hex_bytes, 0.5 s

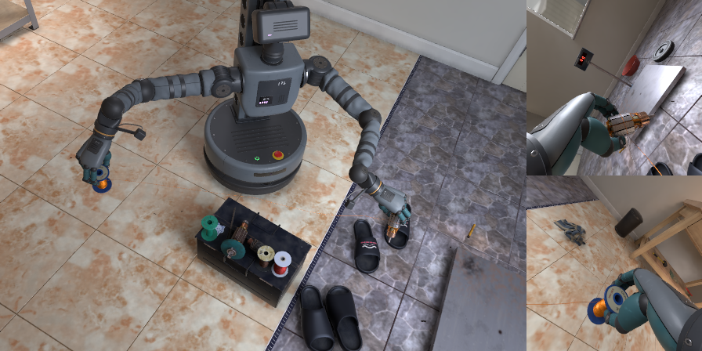R -371 1094 828, -10 99 5, -42 0 -91, 28, tips 15 25 123, 24 70 125, 7 65 125, -10 43 55, -22 42 50. L 592 1229 837, 50 87 4, -69 36 63, 34, tips 15 -21 125, 24 -72 125, 6 -69 125, -10 -43 56, -22 -42 51. Camera 1595, 9 78 62, 99 -11 0

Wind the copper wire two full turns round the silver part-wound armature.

7D78AB78875A83A833DD78008008008008008008008008008008008008008008007FD8A178F8BA65EBE7CB4800800800800800800800800800800800800800800800
